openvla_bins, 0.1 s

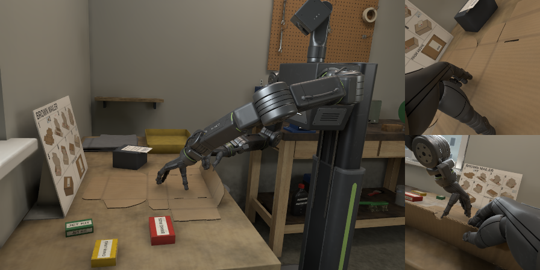R 27 126 1159, -33 81 -49, -80 -51 -31, 0, tips 13 33 105, 18 46 105, 3 45 105, -10 43 102, -23 42 92. L -102 174 1056, -10 97 24, 91 19 -38, 81, tips 13 11 103, 18 -89 104, 3 -90 105, -11 -90 102, -24 -88 86. Base. Camera 1221, 5 -98 -21

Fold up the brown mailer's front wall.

128 128 128 128 128 128 7 128 128 128 128 128 128 128 128 128 128 129 128 128 129 128 128 132 129 129 128 129 255 128 128 128 128 128 128 128 128 128 128 128 128 128 128 128 128 128 128
